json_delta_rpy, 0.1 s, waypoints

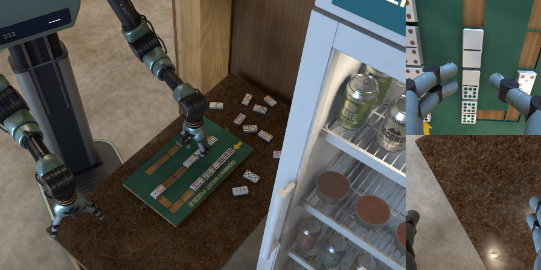R 580 -108 110, 0 0 -100, 0 100 0, 126, tips 0 -75 146, 12 74 147, -12 74 147. L 470 358 58, 0 0 -100, -94 -35 0, 37, tips 0 28 145, 12 -27 146, -12 -26 146. Base. Camera 1370 -104 1398, -55 30 -78, 48 88 0

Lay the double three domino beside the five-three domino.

{"right": {"position": {"x": -0.1, "y": 0.4, "z": 0.0}, "rotation": {"roll": 0.0, "pitch": -0.1, "yaw": 0.0}, "index": {"index_x": 0.0, "index_y": -0.1, "index_z": 0.0}, "middle": {"middle_x": 0.0, "middle_y": -0.1, "middle_z": 0.0}}, "left": {"position": {"x": -30.7, "y": 64.4, "z": 6.8}, "rotation": {"roll": -0.1, "pitch": -0.2, "yaw": -1.0}, "thumb": {"thumb_x": 0.0, "thumb_y": -0.4, "thumb_z": -0.1}, "index": {"index_x": 0.0, "index_y": 0.8, "index_z": -0.1}, "middle": {"middle_x": 0.0, "middle_y": 0.8, "middle_z": -0.1}}, "base": {"forward": 0.0, "left": 0.1, "turn_left": 0.0}}
